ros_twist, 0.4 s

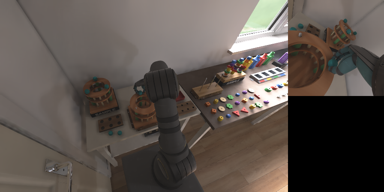R 507 -21 168, 0 0 -100, 52 86 0, 20, tips 12 21 104, 20 54 105, 5 55 105. Base. Camera 12 132 743, 61 -22 -76, -34 -94 0

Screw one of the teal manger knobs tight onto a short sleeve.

twist: {linear: {x: -0.001, y: -0.001, z: -0.003}, angular: {x: -0.02, y: 0.01, z: -1.86}}
gripper: {position: 0.005}
thumb: {thumb_x: 0.000, thumb_y: 0.000, thumb_z: 0.000}
index: {index_x: 0.000, index_y: 0.000, index_z: 0.000}
middle: {middle_x: 0.000, middle_y: 0.000, middle_z: 0.000}
cmd_vel: {linear: {x: 0.000, y: 0.000}, angular: {z: 0.000}}
